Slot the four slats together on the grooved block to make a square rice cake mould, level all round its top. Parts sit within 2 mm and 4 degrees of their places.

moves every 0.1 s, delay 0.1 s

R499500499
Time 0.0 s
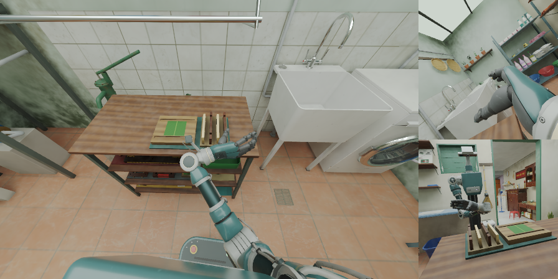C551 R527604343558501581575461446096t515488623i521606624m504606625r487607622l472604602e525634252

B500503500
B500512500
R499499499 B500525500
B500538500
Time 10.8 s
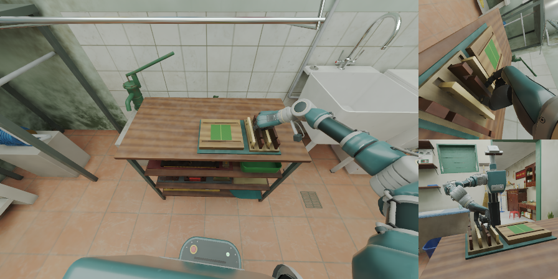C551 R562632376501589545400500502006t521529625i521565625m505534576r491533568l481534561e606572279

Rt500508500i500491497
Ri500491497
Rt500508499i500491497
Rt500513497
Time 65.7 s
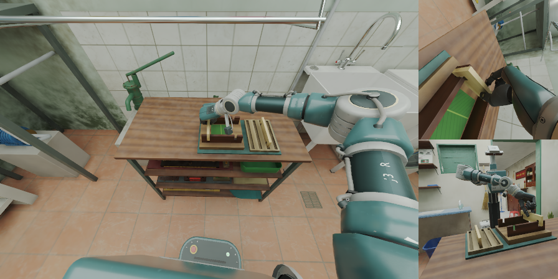C551 R497623378506588547400503507000t522537625i523559624m505534576r491533568l481534561e577549306

R499505499
R498504499
R499504499
hold
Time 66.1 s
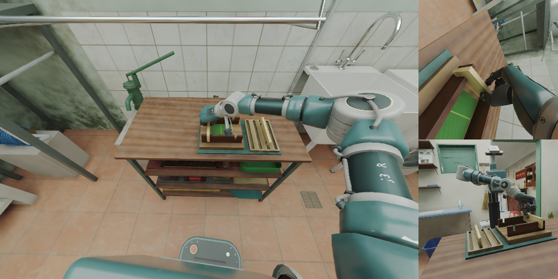C551 R497625378506588547400503507000t522537625i523559624m505534576r491533568l481534561e577551306

hold
hold
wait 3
R499502498
R498504498501500500500
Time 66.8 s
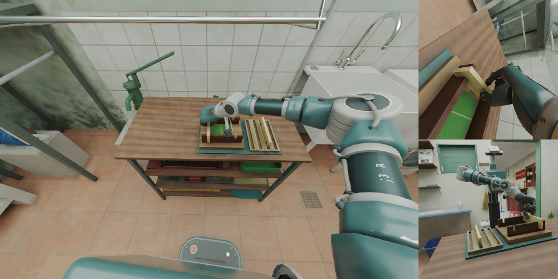C551 R497625378506588547400503507000t522537625i523559624m505534576r491533568l481534561e577551306

R498507498
R498508498501500501500
R499509499
R499508499
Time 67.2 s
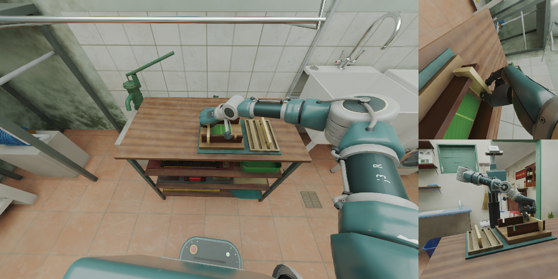C551 R497628377505588548400502507000t522537625i523559623m505534576r491533568l481534561e577553306

R498505499
hold
R499502499
hold
hold
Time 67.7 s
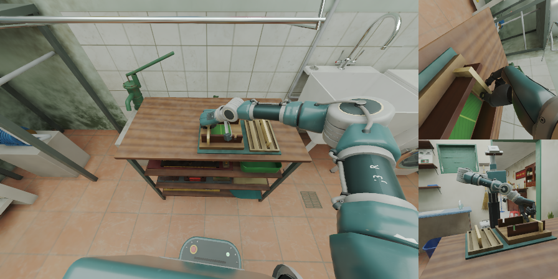C551 R497630378505588548400502507000t521537625i523558623m505534576r491533568l481534561e577554307

Rt502491500i500504500
Rt505493499i499504500
Rt507494499i499504500
Rt503493499i499504499
Rt497497500i499505501
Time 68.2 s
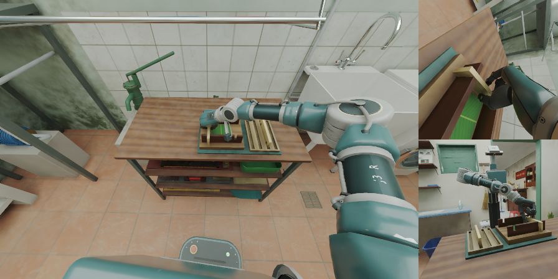C551 R497631378505588548400502507002t526531624i523562623m505534576r491533568l481534561e577555306

Rt495499500i499502501
Rt495502501i499498501
Ri499497501
Ri500499501
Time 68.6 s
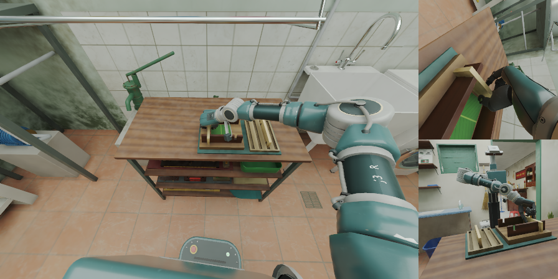C551 R497631378505588548400502507006t523528624i521565624m505534576r491533568l481534561e577555306

Ri500501501
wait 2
R499495499e499494501
R499489498e499492501
R500478498
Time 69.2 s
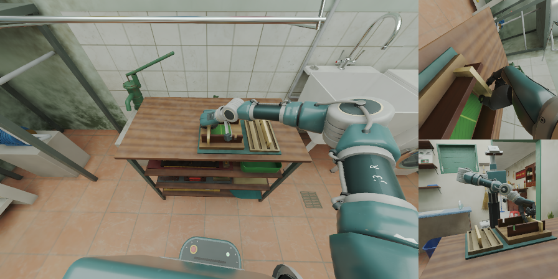C551 R497630378505588548400502507005t521529625i521564625m505534576r491533568l481534561e577554306

R504471498
R516470499
R529476498
R543487498499499500500e530502481
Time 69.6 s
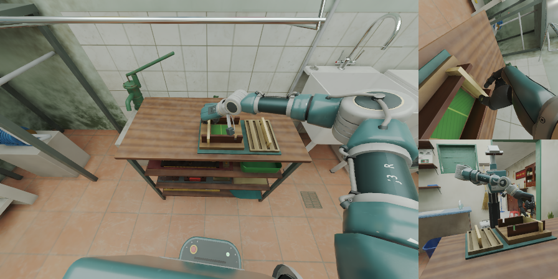C551 R500620377505588548400502507005t521529625i521564625m505534576r491533568l481534561e581549304

R550494497
R554498497499499500500
R554500497
R554500498499499499500e525512477
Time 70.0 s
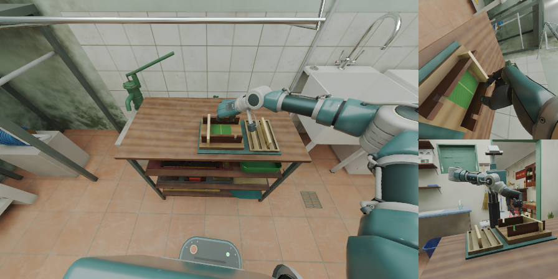C551 R519617377504588547400501505005t521529625i521564625m505534576r491533568l481534561e593551296

R554500497e522508478
R554499497499499500500e520508478
R555500497499499500500e518510478
R554503498499499500500e514512481
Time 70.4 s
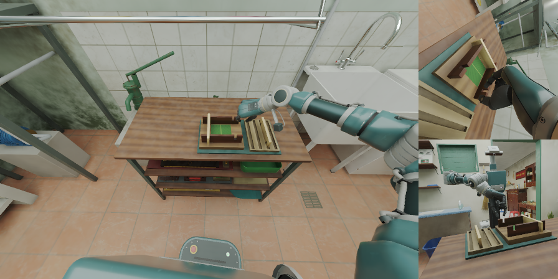C551 R542616376503589546400502504005t521529625i521564625m505534576r491533568l481534561e603554286

R552507498499499500500e510511486
R546513498e507512489
R539515498e504512494
R527515498e502509496
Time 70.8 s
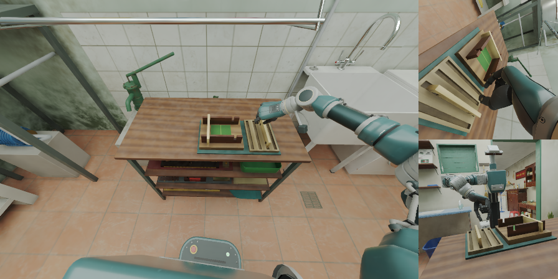C551 R563620376502589545400501503005t521529625i521564625m505534576r491533568l481534561e608559280

R516512498
R507508499
R502503499
hold
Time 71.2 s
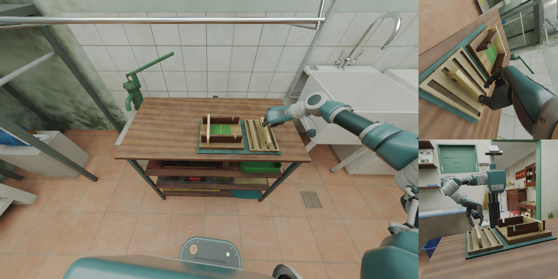C551 R571625375502589545400501503005t521529625i521564625m505534576r491533568l481534561e609562278

R499500499
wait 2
R498499499
hold
R498499499500499500500
R498499499
hold
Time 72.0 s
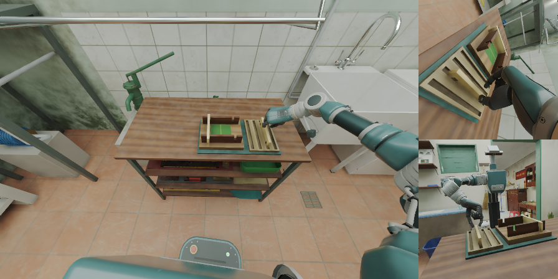C551 R571626375502589545400501502005t521529625i521564625m505534576r491533568l481534561e609562278

hold
R498502499
R499505500499500500500
R499511500499499501500
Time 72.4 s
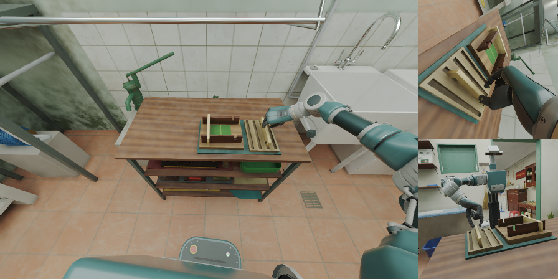C551 R571626375502589545400501502005t521529625i521564625m505534576r491533568l481534561e608562278

R499514500
R499517499
R499515499
R499511499
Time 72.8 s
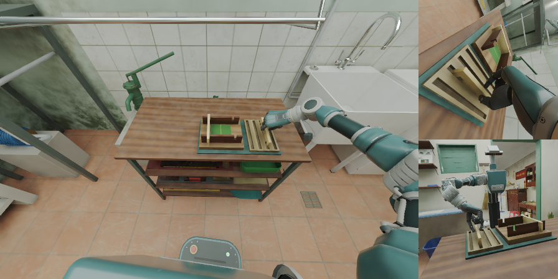C551 R571632376500590544400500501005t521529625i521564625m505534576r491533568l481534561e607566280

R499506499
hold
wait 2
Rt499509500i500493498
Ri500491497
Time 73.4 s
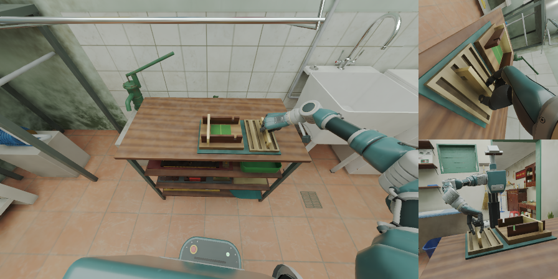C551 R571635376500590544400500501005t521529625i521564625m505534576r491533568l481534561e606567280

Ri500491497
Rt500505499i500491496
Rt500509498
Rt500512497i500491497
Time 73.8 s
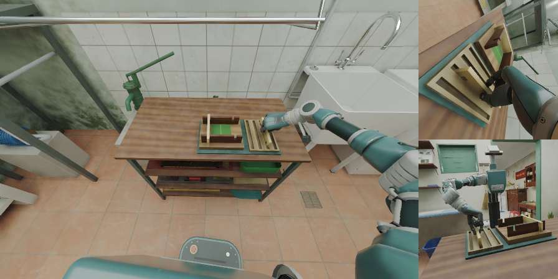C551 R571635376500590544400500501000t521535626i521558623m505534576r491533568l481534561e606567280

Rt500514496i500492496
Rt501514496
Rt502514496i499491496
hold
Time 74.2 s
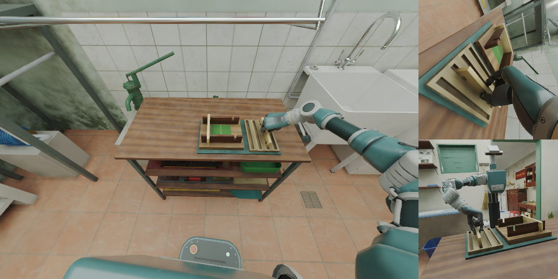C551 R571635376501590544400500501000t521536626i523558623m505534576r491533568l481534561e606567280

hold
R498497499
R498492499
R498481499
